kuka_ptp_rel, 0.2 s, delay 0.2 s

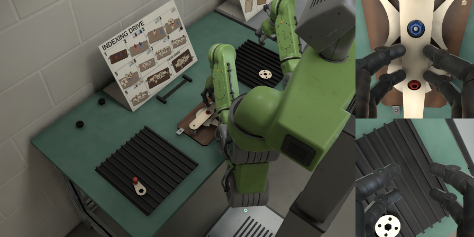R joints 40 -28 89 63 134 121 -147, 426 -515 125, 28 -33 -90, -47 -87 17, 33, tips 18 -25 147, 18 24 147, -18 27 146, -18 -26 146. L joints -44 -15 90 36 55 -143 100, 389 -99 61, 1 1 -100, -100 0 -1, 19, tips 19 16 146, 18 -19 147, -18 -19 146, -18 19 147. Torso joints 690. Base. Camera -116 693 1114, 42 -47 -78, -75 -66 0

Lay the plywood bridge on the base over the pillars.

R: GRIP(32.7)
L: PTP_REL {A1 -0.04, A2 -0.11, A3 -0.39, A4 0.26, A5 -0.37, A6 0.48, A7 -0.32}
L: GRIP(4.6)
